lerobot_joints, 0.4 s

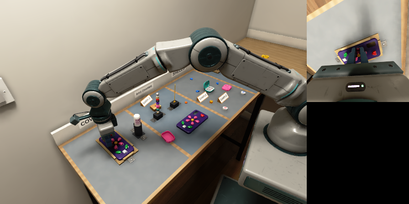R joints -29 57 3 62 -2 61 -27, 633 335 43, 0 1 -100, 85 -52 0, 13. Torso joints 524. Base. Camera 205 657 611, 44 -66 -61, -85 -53 -4
{"j1.pos": -28.9, "j2.pos": 56.6, "j3.pos": 2.6, "j4.pos": 62.2, "j5.pos": -2.0, "j6.pos": 61.0, "j7.pos": -27.1, "grip.pos": 12, "t1.pos": 523.5, "forward.pos": 0.0, "left.pos": 0.0, "turn_left.pos": 0.0}

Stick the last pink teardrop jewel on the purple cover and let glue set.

{"j1.pos": -28.8, "j2.pos": 57.3, "j3.pos": 2.6, "j4.pos": 62.7, "j5.pos": -2.1, "j6.pos": 59.8, "j7.pos": -27.1, "grip.pos": 9, "t1.pos": 523.5, "forward.pos": 0.0, "left.pos": 0.0, "turn_left.pos": 0.0}
